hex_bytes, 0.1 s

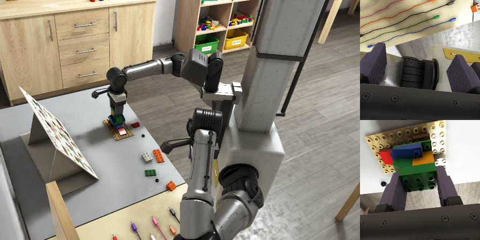R -183 1072 1320, 0 100 -1, -53 1 85, 46. L 135 755 685, -1 100 -1, -3 1 100, 94. Base. Camera 1182, 7 64 76, 99 -11 0

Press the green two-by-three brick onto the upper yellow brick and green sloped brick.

7FF7FF7F37F68037FD637800800800800800800000800800800
